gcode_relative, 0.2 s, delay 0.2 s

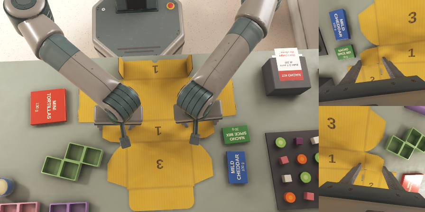R 753 -64 25, 0 -20 -98, -2 -98 20, 81. L 757 211 25, 0 20 -98, -1 -98 -20, 80. Base. Camera 938 61 899, -27 2 -96, 6 100 1

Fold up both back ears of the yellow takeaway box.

T1 G91 G1 X-0.7 Y4.1 Z17.0 A9.5 B-0.2 C0.3 S80.4
T2 G91 G1 X-1.2 Y-4.4 Z16.7 A-9.7 B0.0 C0.2 S79.7
